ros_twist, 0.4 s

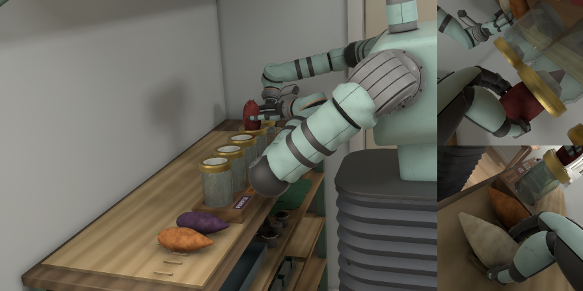R 459 -377 40, -1 1 -100, 0 100 1, 47, tips 13 8 105, 18 67 106, 3 67 105. L 430 -102 174, 98 17 -14, -17 99 0, 45, tips 12 -11 104, 18 -69 105, 3 -69 106. Base. Camera -17 1247 539, 37 -88 -30, -93 -36 -9

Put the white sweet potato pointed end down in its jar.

right_twist: {linear: {x: -0.001, y: -0.001, z: 0.001}, angular: {x: 0.00, y: 0.00, z: 0.00}}
right_gripper: {position: 0.031}
right_thumb: {thumb_x: 0.003, thumb_y: 0.027, thumb_z: -0.003}
right_index: {index_x: -0.002, index_y: -0.016, index_z: -0.002}
right_middle: {middle_x: 0.000, middle_y: -0.004, middle_z: -0.002}
left_twist: {linear: {x: -0.006, y: -0.001, z: -0.007}, angular: {x: 0.00, y: 0.00, z: 0.00}}
left_gripper: {position: 0.049}
left_thumb: {thumb_x: -0.001, thumb_y: 0.040, thumb_z: 0.006}
left_index: {index_x: 0.002, index_y: -0.030, index_z: 0.003}
left_middle: {middle_x: 0.000, middle_y: -0.017, middle_z: 0.002}
cmd_vel: {linear: {x: 0.000, y: 0.000}, angular: {z: 0.000}}
